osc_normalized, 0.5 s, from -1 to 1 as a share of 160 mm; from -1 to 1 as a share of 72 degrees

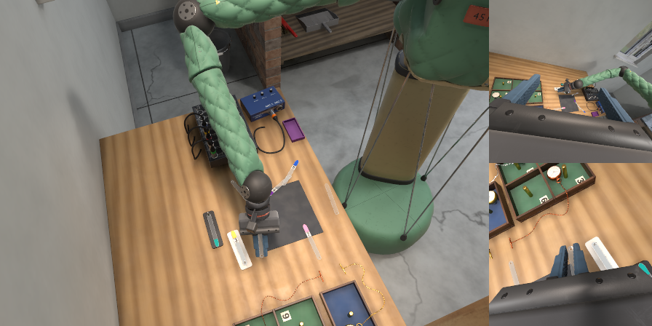R 684 -463 886, 56 19 -80, 32 -95 0, 12. L 738 -25 1432, 7 -94 -32, -94 -17 29, 110. Camera 1013 -342 1896, -51 -21 -83, -27 96 -8

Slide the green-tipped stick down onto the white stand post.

[-0.053, -0.139, -0.016, 0.000, 0.000, 0.176, 0.85, 0.000, 0.000, 0.000, 0.000, 0.000, 0.000, -1.00]
